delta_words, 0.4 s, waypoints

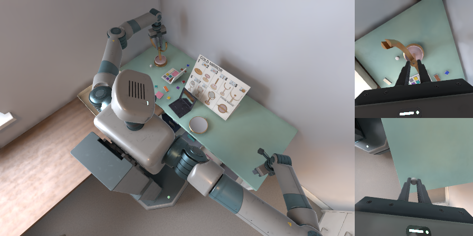R 480 1038 164, 0 100 0, 90 0 45, 21. L -148 947 1120, 0 100 0, 89 0 46, 25. Base. Camera 1110, 0 89 45, 100 0 0

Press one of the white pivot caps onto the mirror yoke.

R down 1 tipaway 0 close 12 L right 1 away 1 cw 61 close 15 B500500500
